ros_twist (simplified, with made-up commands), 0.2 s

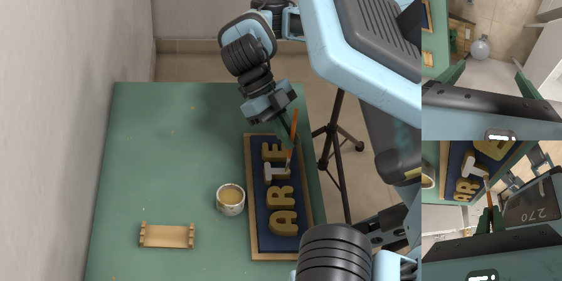R 320 -68 129, -50 52 -69, -72 -69 0, 9. L 395 478 330, 0 0 -100, 0 100 0, 110. Base. Camera 525 749 1016, -3 -68 -73, -100 2 2

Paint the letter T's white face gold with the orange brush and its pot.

right_twist: {linear: {x: 0.003, y: 0.000, z: 0.000}, angular: {x: 0.00, y: 0.00, z: 0.00}}
right_gripper: {position: 0.000}
left_twist: {linear: {x: 0.000, y: 0.000, z: 0.000}, angular: {x: 0.00, y: 0.00, z: 0.00}}
left_gripper: {position: 0.110}
cmd_vel: {linear: {x: 0.000, y: 0.000}, angular: {z: 0.00}}
